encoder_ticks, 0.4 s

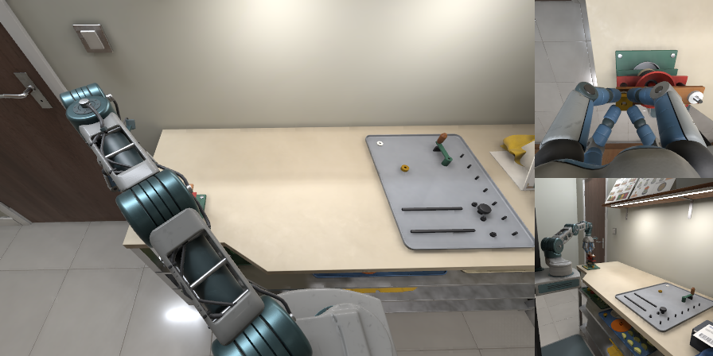R joints -93 54 58 32 5 90 171, 463 494 165, 0 0 -100, -73 -68 0, 21, tips 0 -19 156, 20 0 156, 0 21 156, -20 0 157. Torso joints 588. Base. Head -3 52. Camera 16 160 734, 62 -3 -78, -5 -100 0
991,2659,2704,2414,2105,3076,3997,21,0,-19,156,20,0,156,0,21,156,-20,0,157,588,0,0,2048,2015,2634

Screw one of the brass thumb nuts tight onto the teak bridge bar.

1006,2646,2679,2446,2071,3069,3951,7,0,-18,156,18,0,155,0,19,155,-18,0,156,588,0,0,2048,2016,2635
